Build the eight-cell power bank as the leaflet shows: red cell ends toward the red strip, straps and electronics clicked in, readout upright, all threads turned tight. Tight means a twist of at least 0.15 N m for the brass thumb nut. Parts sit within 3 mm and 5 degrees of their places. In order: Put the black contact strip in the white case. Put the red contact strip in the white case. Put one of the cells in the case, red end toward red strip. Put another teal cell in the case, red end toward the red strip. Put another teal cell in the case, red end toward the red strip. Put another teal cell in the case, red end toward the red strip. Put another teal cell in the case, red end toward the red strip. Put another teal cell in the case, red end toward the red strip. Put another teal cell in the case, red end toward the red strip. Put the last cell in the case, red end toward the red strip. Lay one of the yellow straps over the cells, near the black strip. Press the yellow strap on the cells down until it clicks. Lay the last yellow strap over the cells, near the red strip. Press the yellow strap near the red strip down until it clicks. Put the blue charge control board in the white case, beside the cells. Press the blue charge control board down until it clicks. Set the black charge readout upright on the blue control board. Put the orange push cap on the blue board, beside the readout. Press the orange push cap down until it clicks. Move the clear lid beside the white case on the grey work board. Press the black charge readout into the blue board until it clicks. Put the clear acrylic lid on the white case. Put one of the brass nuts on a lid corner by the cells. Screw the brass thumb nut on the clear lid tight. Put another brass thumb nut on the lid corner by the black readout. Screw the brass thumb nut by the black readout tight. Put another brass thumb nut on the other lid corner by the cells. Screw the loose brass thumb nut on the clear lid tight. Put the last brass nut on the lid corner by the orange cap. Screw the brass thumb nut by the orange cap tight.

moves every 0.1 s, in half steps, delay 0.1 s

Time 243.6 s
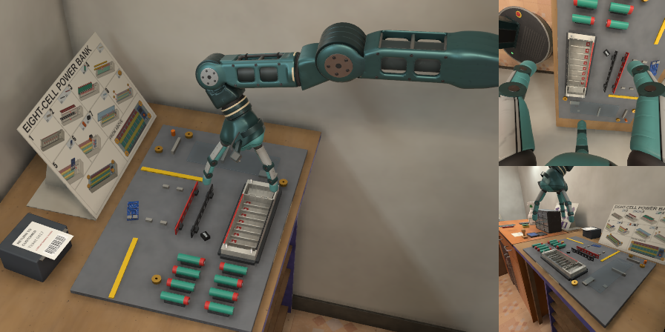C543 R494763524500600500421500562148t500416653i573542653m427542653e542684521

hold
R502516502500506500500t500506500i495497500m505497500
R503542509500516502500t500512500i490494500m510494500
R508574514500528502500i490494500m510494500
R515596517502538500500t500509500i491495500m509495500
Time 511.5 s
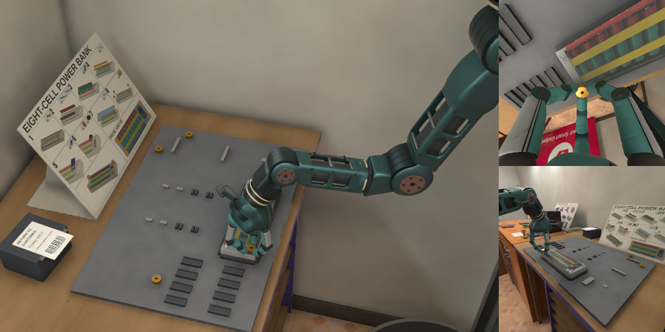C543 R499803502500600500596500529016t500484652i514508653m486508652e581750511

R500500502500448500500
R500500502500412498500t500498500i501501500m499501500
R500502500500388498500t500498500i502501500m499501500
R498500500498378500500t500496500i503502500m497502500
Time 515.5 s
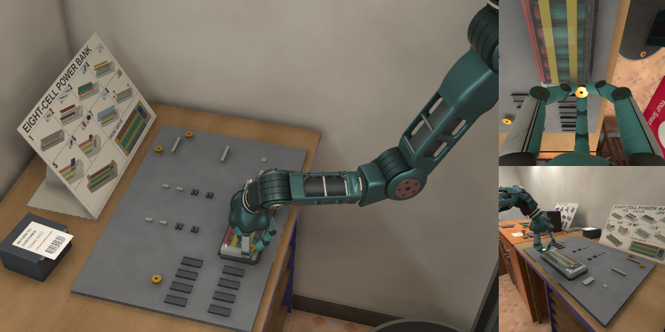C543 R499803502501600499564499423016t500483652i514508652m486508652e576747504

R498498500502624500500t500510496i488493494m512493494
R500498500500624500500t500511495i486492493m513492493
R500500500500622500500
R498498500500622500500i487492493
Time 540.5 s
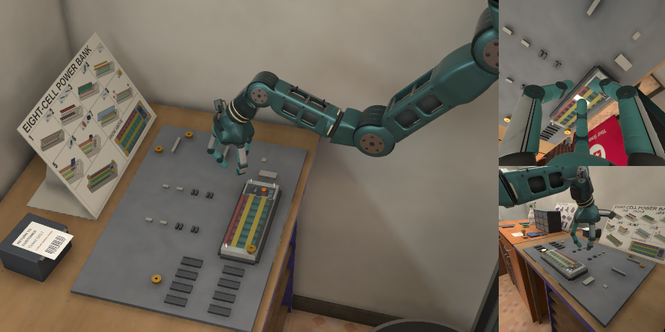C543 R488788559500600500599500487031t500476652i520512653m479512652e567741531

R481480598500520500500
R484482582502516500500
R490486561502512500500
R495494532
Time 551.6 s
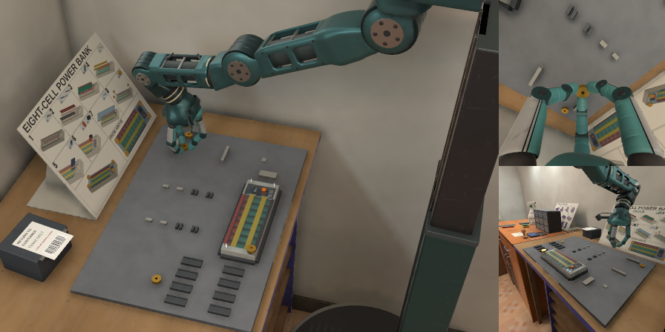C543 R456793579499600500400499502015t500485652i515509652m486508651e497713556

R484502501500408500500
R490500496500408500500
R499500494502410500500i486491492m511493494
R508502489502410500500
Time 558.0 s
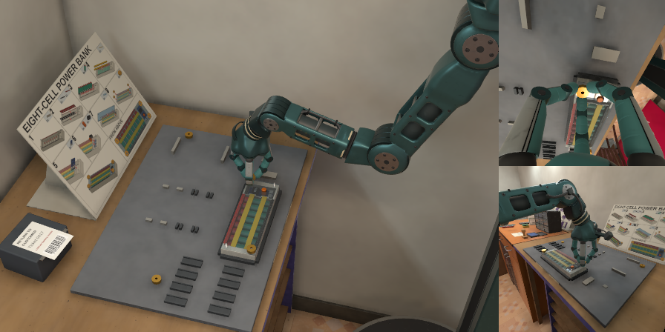C543 R499802560500600500582500443016t500485652i515509652m486508652e575750526

R500504500500514500500i491493495
R500504500500532500500i491493495
R500502500500568500500i490493494
R502502500500600500500i491493495
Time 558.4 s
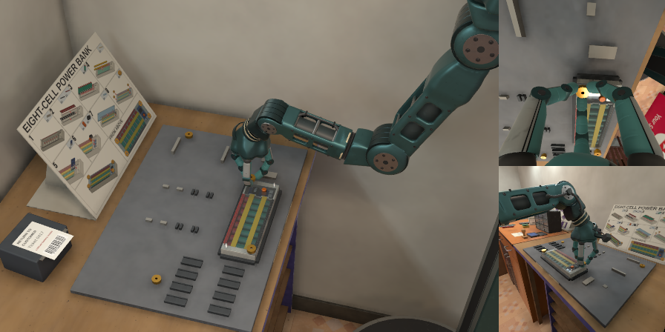C543 R499803560500600500571500429016t500485652i515509652m486508652e574750526

R500502500500618500500t500507497i490493495m509495496
R500500500500622500500t500509496i489492494m510494495
R500500500500622500500t500510496i488491493m511493494
R500500500500624498500i487491492m512493493
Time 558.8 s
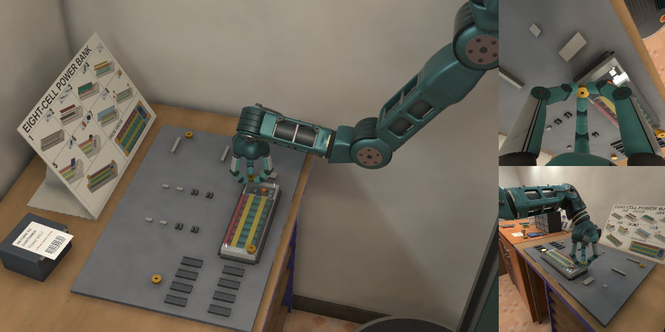C543 R499803560499600500495500400016t500484652i515509652m486508652e564745526

R500500500500624498500i487491492
R500500500500622500500i487491493
R500500500500622500500t500510495i487491493m511493494
R500500498498622500500i487491493m511493494
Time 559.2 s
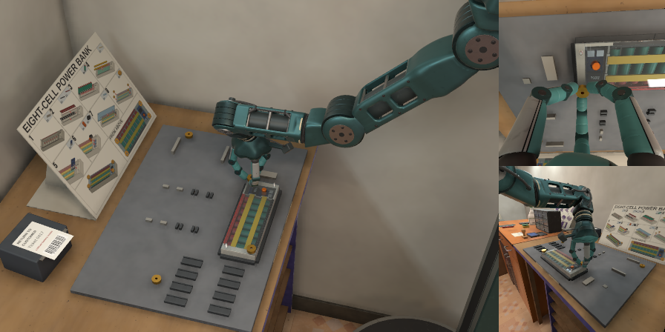C543 R499803560499600501419500441015t500485652i515509652m486508652e549734531

R500500498498622500500i487491493m511493494
R500500498500622500500i487491493m511493494
R500500498500624500500i487491493m511493494
R500500498500624500500i487491493m511493494
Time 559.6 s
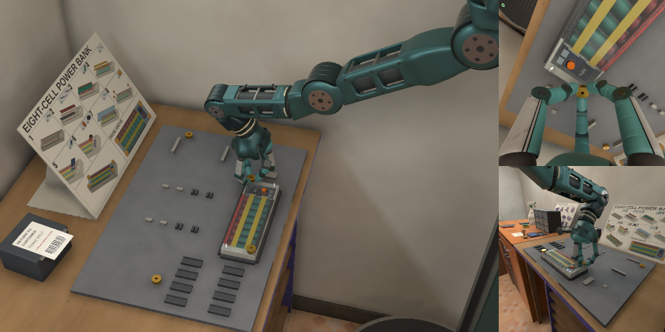C543 R499803560500600501403500525015t500485652i515509652m486508652e539720540

R498500500500624502500i487491493m511493494
R500500500500624502500i487491493m511493494
R500500500498624502500i487491493m511493494
R500500500498622502500i487491493m511492494
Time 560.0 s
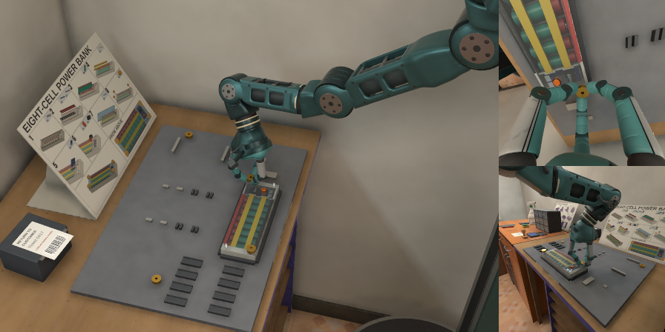C543 R499803560500600501459499591016t500485652i515509652m486508652e546726545

R500500500500624502500i487491493m511492494
R500500500500622500500i487491493m511493494
R500500500500624500500i487491493m511492494
R500500500500622500500i487491492
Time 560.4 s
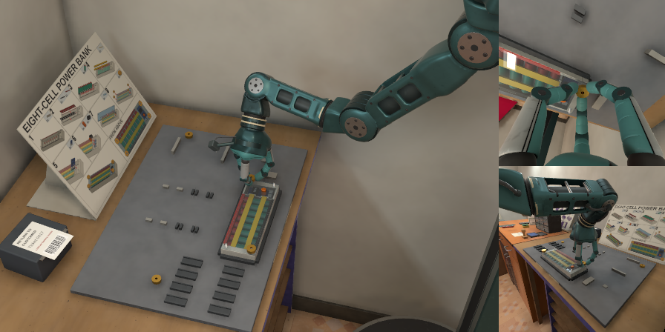C543 R499803560500600500544499590016t500485652i515509652m486508652e561739542

R500500500500622500500i487491492
R500500500500622500500i487490492
R500500500502618502500i487491493m511492494
R500500500502610502500i487491492m511492493
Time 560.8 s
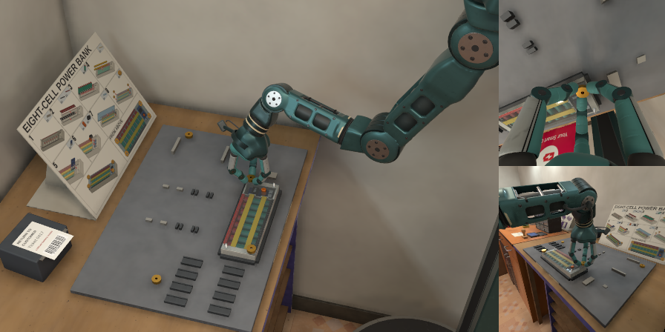C543 R499803560501600500597499523015t500485652i515509652m486508652e572748533

R500498500502572502500i487491492m511492493
Ri487491492m511492493
R500500502500506500500i487490493m511492494
Ri487490492m511492494
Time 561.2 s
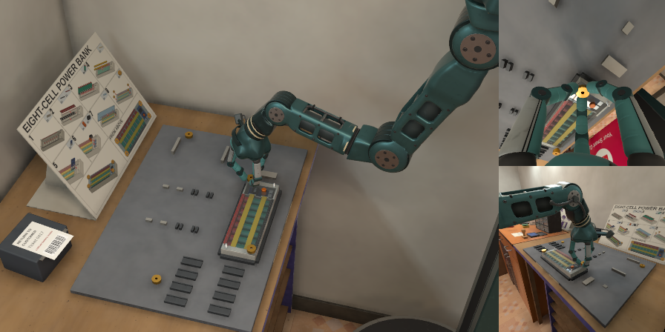C543 R499803560499600500598501481015t500485652i515509652m486508652e576750528

Rt500508496i489491494m509493495
R500498500500498500500t500507497i491493495m508494496
R502498500500488500500t500503499i496497499m503498499
R502498500500474500500t500499500i501500500m499500500
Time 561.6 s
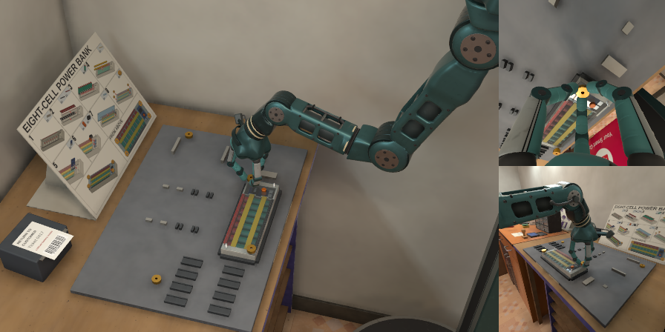C543 R499803560499600500598501482016t500485652i515509652m486508652e576750528

R502498502500440498500
R502500502500406498500t500498499i501501499m499501499
R502500502498386500500t500498499i502501499m498501499
R500500500498378500500t500498500i503502500m497502500
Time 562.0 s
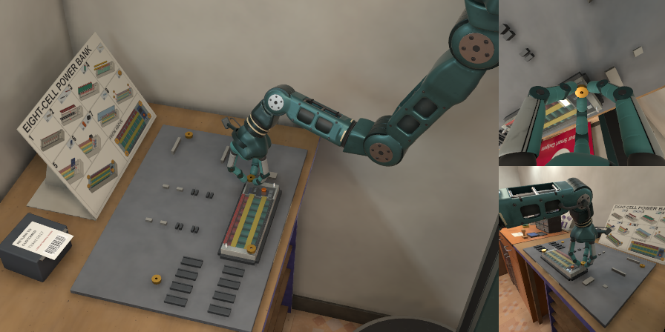C543 R499803560500600501595499531020t500482652i516509652m485509652e574749532

R500500500500376500500t500499500i502501500m498501500
R498500500500378500500t500499500
R498498502500378500500t500499500m499501500
R498498500498378500500t500498500
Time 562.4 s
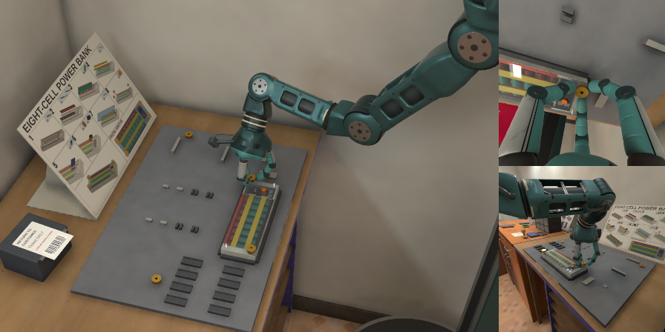C543 R499803560500600501536499593024t500480652i518511652m482510652e563741541

R500500500498378500500
R500500500500378500500
R500498498500378500500
R499498496500376498500
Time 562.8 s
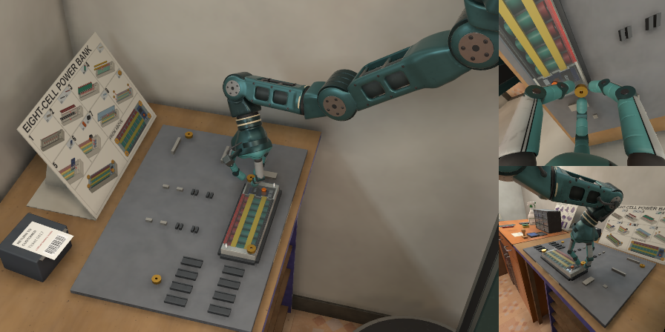C543 R499803561499600501451499587026t500478652i518511652m481511652e549728546

R499498496500376498500
R500500498500376500500
R502502498500378500500
R502502498500378498500
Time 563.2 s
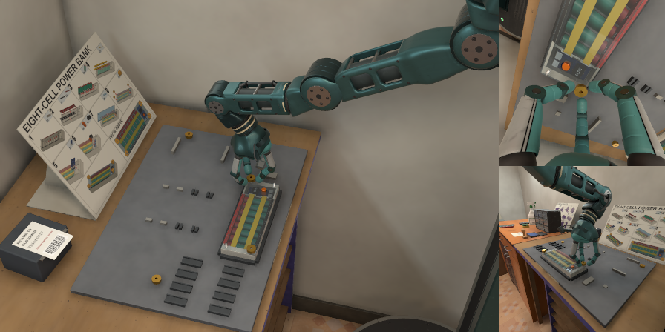C543 R499803560499600500401499516026t500478652i518511652m481511652e538718542

R500500498502378500500
R502500500502376500500
R502500498502376500500
R502500498502376500500
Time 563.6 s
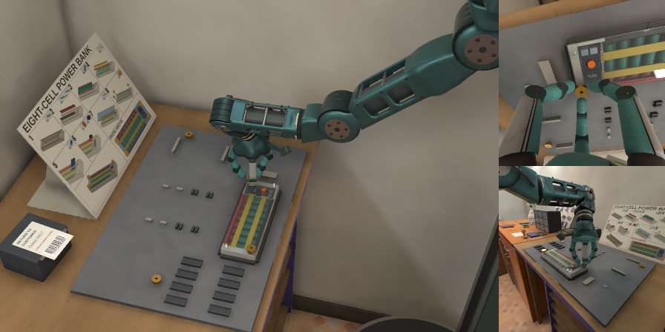C543 R499802560499600500425499434026t500478652i518511652m481511652e547732532

R502502500500378500500
R504502501500378498500
R502500500502378500500
R502500500502378500500
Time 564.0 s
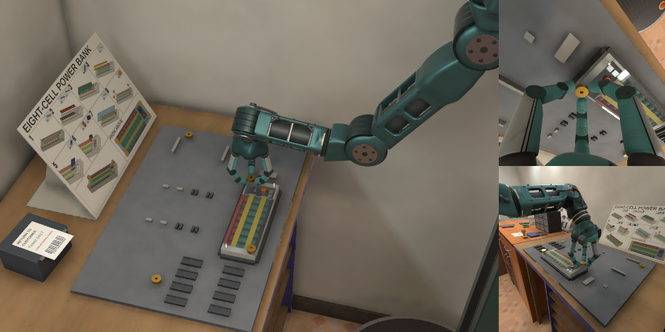C543 R499803560500600499504499400026t500478652i518511652m481511652e561744526

R502500500500382500500
R502500500500386500500
R500500502500416502500
R499500504502458502500
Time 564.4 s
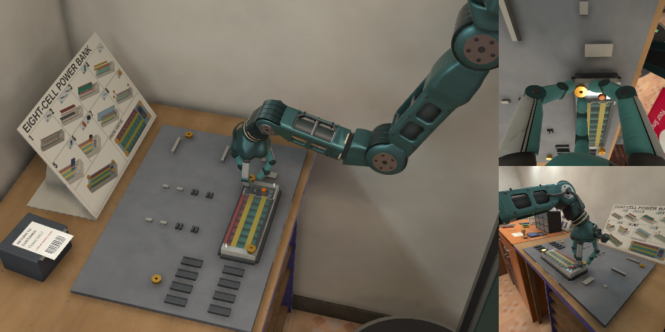C543 R499802560501600500576500435026t500478652i518511652m481511652e573749526

R500500502
hold
hold
hold
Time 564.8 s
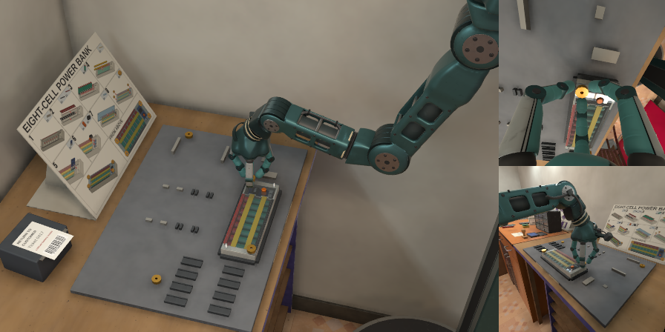C543 R499802560500600501582500443026t500478652i518511652m481511652e575750526

R500500500500502500500t500503500i498499500m502499500
R500500500498506500500t500508500i493496500m507496500
R500500500498512500500t500501500i498499500m502499500
R500500500500526500500t500505498i493496497m506496497
R502500498500560500500t500507496i490494494m510494494
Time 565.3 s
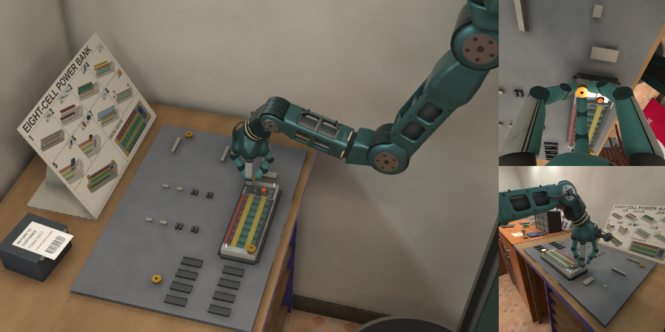C543 R499802560500600500579500439019t500483652i516509653m484509652e575750526

R500500498500596500500t500505497i492496496m508496496
R498500500500616498500t500506498
R498500500500622498500t500507497i493496497m508496496
R498500502500622500500t500508497i492495496m509495496
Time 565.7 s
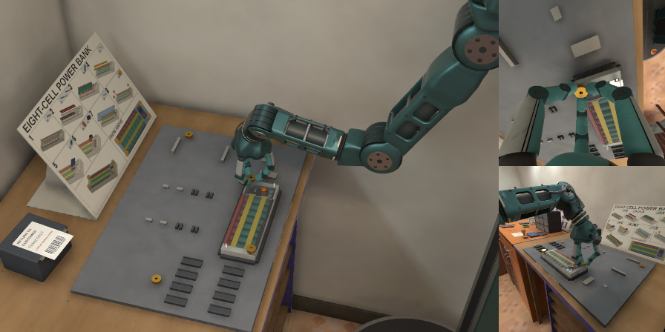C543 R499803560500600499531499405017t500482651i514508651m486508651e568747525

R500500502502624500500t500509496i490494495m510494495
R500498502500624500500m511493495
R500498502500622500500m511493494
R500500502498622498500
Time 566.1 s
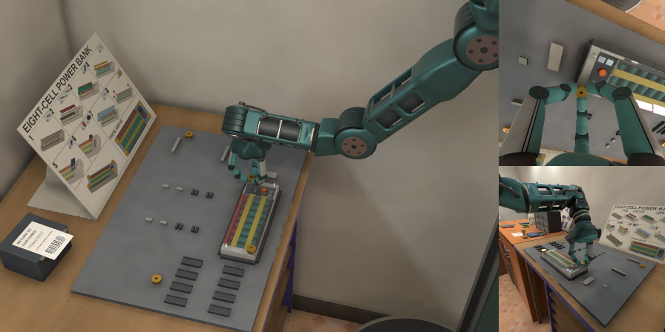C543 R499803560499600500446500416016t500483651i513508651m486508651e553738528

R500500502498624498500
R500498500498624500500
R502498500500624500500
R502498500500624502500
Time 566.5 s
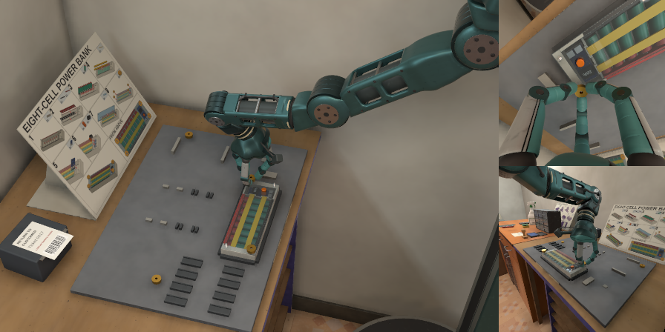C543 R499803560500600500401500488016t500483651i514508651m486508651e540723537

R502498500500624502500
R500500500498624502500
R500498500498624502500
R500500500498624502500
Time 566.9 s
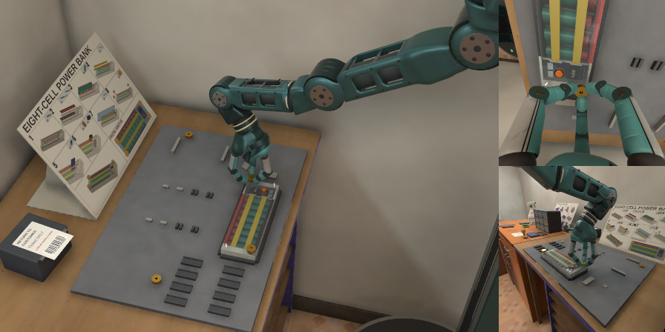C543 R499803560500600501428499569016t500483651i514508651m486508651e542721545

R500500500500622502500i490493495m510493495
R500498500500624502500
R500498498500624502500i491494495m510493495
R500500498500624502500i491494495m510493494
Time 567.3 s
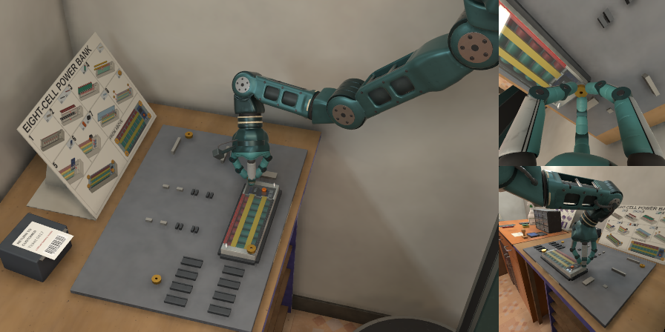C543 R499803561501600501508499600016t500483652i513508651m486508652e556735544

R500500498500622502500i491493495m510493494
R500500498500622502500i491493495m510493494
R500500498502622500500i491493494m510493494
R500498498502618500500i491493494m510493494
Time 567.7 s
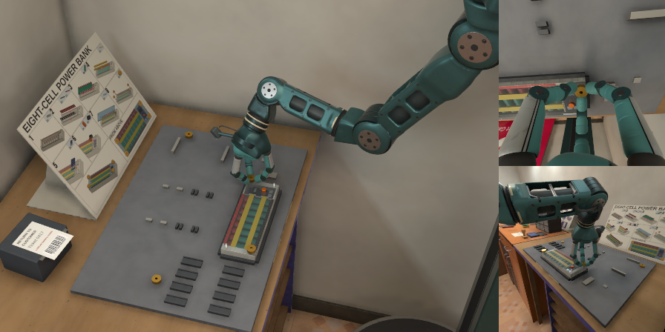C543 R499803560500600500582500557016t500483652i513508651m486508651e570746536

R500498498502614500500i491493494m509493494
R498498500500582502500i491493494m509493494
Ri491493494m509493494
R498498500502508500500i491493495m509492495
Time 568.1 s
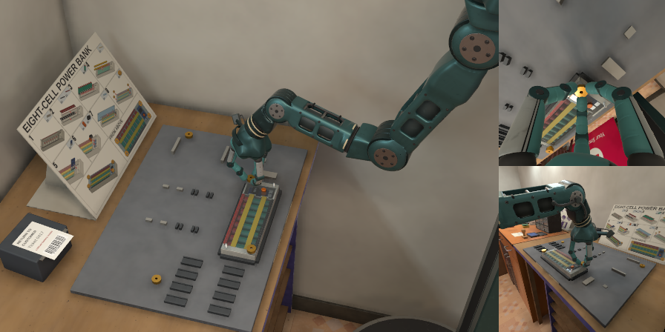C543 R499803560500600499599500484016t500483652i514508651m486508651e576750529

Ri491493495m509492495
Ri491493495m509492495
Ri492493495m508493495
R500498500500492500500t500504498i496497498m504497498
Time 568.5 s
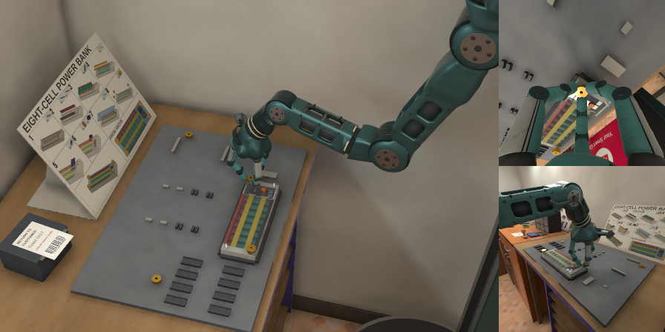C543 R499803560499600500598501481016t500483651i514508651m486508651e576750528

R500498500500478500500t500499500i501500500m499500500
R500500500500448498500t500499500
R500500500500412498500t500498500i501501500m498501500
R500500502500388498500t500498500i501501500
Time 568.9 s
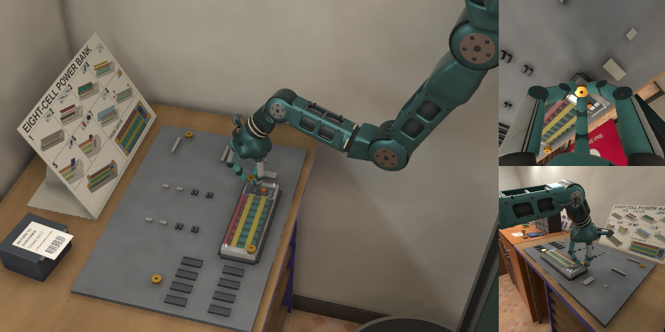C543 R499802560500600500600500499019t500482652i515509652m485509652e576750530

R500500502500378500500
R500500502498376500500
R500500502498376500500i502501500m498501500
R498500500500378500500t500499500
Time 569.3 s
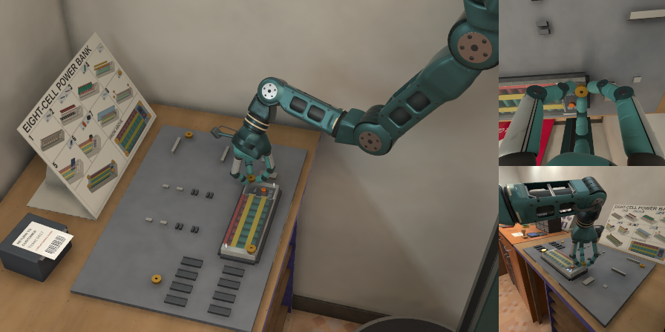C543 R499803560500600501568499573022t500480652i516509652m484509652e567744538

R498500500500378500500
R498498500500378500500m499501501
R498498500498376498500t500499501i501501501
R500500498498376498500
